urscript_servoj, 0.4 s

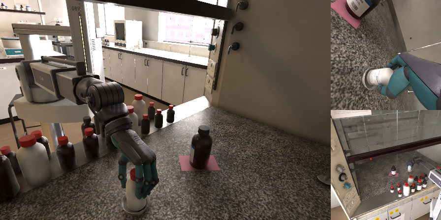R joints -46 95 122 -3 -52 -31, 568 513 61, 37 -13 -92, 35 94 0, 43, tips 15 21 121, 21 80 123, 4 77 123, -12 72 120, -28 74 107. Torso joints 592. Camera 884 568 410, -91 2 -41, 0 100 5
servoj([-0.7956, 1.6535, 0.122, -0.0447, -0.9088, -0.5422])
rq_move(138)
set_thumb([0.015, 0.021, 0.121])
set_index([0.021, 0.080, 0.123])
set_middle([0.004, 0.077, 0.123])
set_ring([-0.012, 0.072, 0.120])
set_little([-0.028, 0.074, 0.107])
set_torso([0.592])

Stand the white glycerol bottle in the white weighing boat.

servoj([-0.7951, 1.7060, 0.125, -0.0426, -0.9610, -0.5455])
rq_move(102)
set_thumb([0.015, 0.011, 0.121])
set_index([0.021, 0.087, 0.123])
set_middle([0.004, 0.084, 0.123])
set_ring([-0.012, 0.083, 0.120])
set_little([-0.028, 0.083, 0.106])
